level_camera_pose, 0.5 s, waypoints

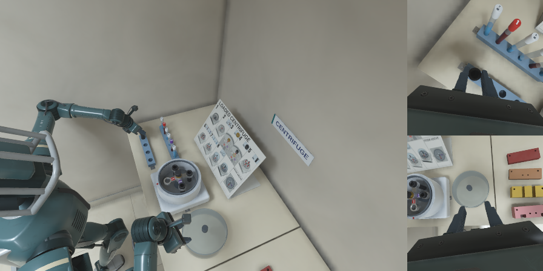R -40 800 275, 43 87 26, 52 0 -86, 43. L -317 967 889, 35 87 35, 71 -1 -70, 28. Base. Camera 1050, 2 75 67, 100 -3 0
R490700319543587526552500414043 L421742472535587535571499430028 B500500500

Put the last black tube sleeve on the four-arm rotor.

L424725466535587535571499430000
